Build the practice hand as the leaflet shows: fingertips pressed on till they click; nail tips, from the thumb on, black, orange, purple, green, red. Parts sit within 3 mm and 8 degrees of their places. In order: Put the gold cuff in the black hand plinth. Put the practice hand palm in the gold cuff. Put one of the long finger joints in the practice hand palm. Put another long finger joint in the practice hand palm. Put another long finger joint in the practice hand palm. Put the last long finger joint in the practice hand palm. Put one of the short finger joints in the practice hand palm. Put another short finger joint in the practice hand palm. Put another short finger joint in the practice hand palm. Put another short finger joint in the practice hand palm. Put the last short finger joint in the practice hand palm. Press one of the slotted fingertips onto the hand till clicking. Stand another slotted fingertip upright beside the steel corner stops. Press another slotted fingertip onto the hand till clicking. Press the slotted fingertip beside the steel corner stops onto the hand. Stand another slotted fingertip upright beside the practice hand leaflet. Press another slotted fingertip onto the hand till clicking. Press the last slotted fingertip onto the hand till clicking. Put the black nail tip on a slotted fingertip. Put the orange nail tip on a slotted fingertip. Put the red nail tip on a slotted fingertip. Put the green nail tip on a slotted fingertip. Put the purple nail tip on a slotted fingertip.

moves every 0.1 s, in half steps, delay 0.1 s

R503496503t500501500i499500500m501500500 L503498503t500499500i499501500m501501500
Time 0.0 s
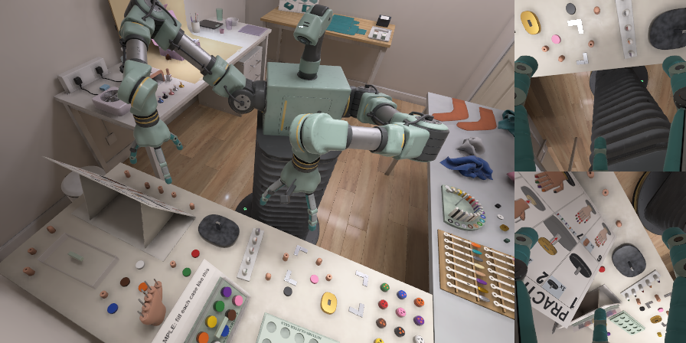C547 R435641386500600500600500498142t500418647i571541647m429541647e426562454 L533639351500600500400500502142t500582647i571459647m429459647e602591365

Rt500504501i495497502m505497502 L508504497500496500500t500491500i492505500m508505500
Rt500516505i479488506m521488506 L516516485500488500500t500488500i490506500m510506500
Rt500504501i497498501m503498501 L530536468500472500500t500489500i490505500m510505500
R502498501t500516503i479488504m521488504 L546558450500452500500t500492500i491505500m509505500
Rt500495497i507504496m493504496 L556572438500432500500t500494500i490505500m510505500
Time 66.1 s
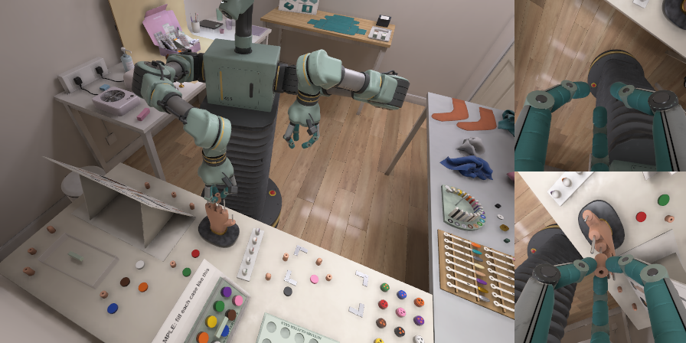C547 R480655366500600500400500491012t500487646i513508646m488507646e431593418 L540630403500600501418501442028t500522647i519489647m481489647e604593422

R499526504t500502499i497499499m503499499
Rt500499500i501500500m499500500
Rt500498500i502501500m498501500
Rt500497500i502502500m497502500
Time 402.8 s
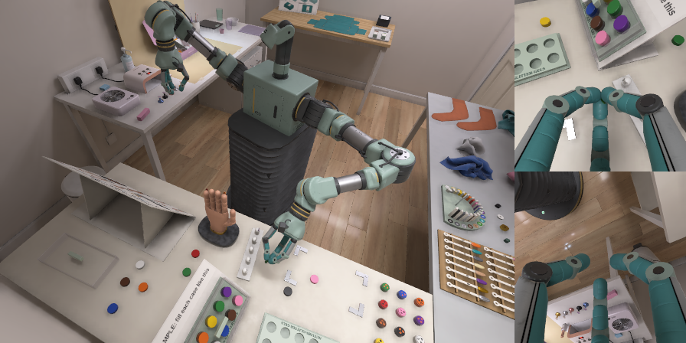C547 R428631476500600500401500485028t500478647i519511647m481511646e417589544 L521684331452567443412463530001t500510646i507497646m493496646e616635387

hold
hold
hold
L497496503
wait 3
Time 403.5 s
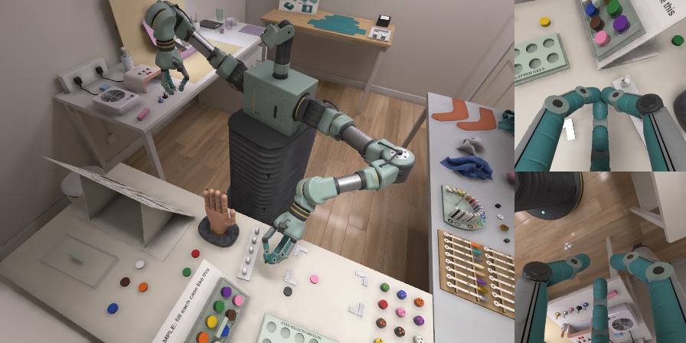C547 R428631476500600500401500485028t500478647i519511647m481511646e417589544 L521684331452567443412463530001t500510646i507497646m493496646e616635387

hold
B501496504
B503485515
B505470531
B508456545
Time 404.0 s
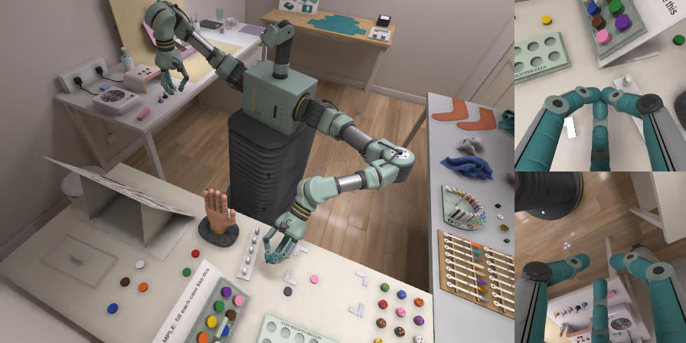C547 R428630475500600500401500483028t500478647i519511647m481511646e414589543 L523684332453567442412462529001t500510646i507497646m493496646e615635390

B510448553
B511446555
B511449552
B509458543
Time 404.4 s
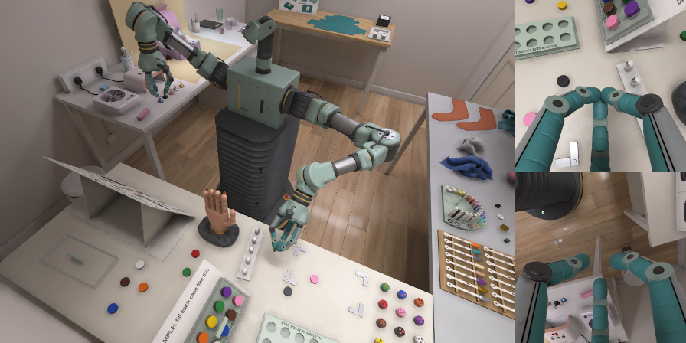C547 R412631470501600500405501469028t500478647i519511647m481511646e391590534 L528683343462567436408463516001t500510646i507497646m493496646e613635412

B505472530
B502488513
hold
hold
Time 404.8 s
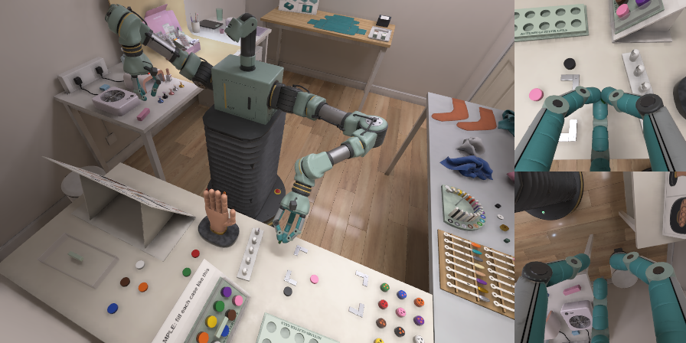C547 R405631464501600500408501460028t500478647i519511647m481511646e378589526 L532684348469567433407463506001t500510646i507496646m493496646e610635427

hold
hold
hold
hold
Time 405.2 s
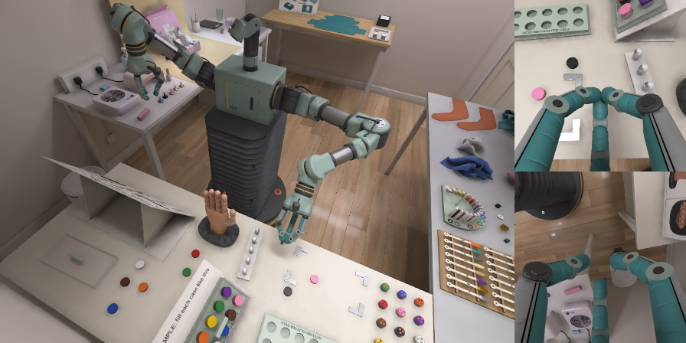C547 R407631464500600500408500460028t500478647i519511647m481511646e378589526 L534684348468567433407463507001t500510646i507496646m493496646e610635426

hold
hold
L502512501
L503526503
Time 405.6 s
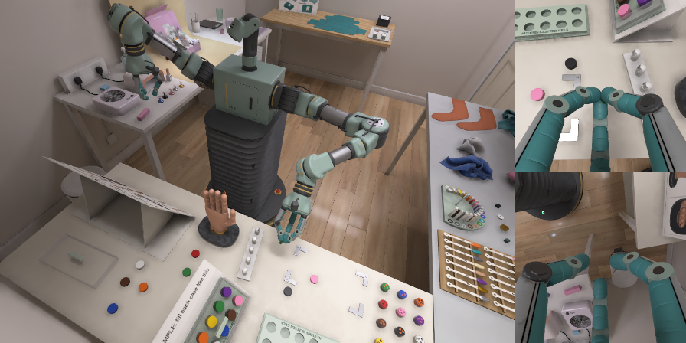C547 R406631464500600500408500460028t500478647i519511647m481511646e378589526 L533684348468567433407463507001t500510646i507496646m493496646e610635426

L503550503
L505564504
L505564504
L505550504500498500500
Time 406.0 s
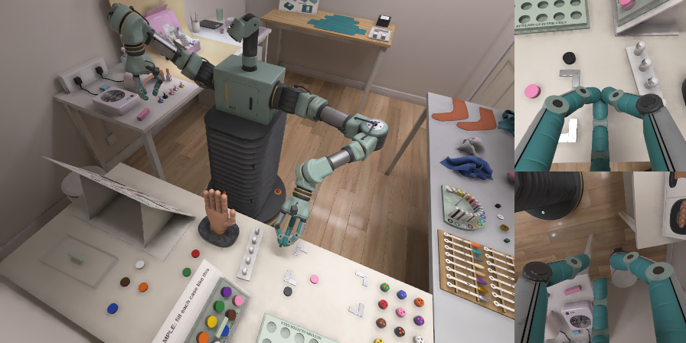C547 R406631464500600500408500460028t500478647i519511647m481511646e378589526 L534691348468567433407463507001t500510646i507497646m493496646e610638426

L503530503
hold
hold
hold
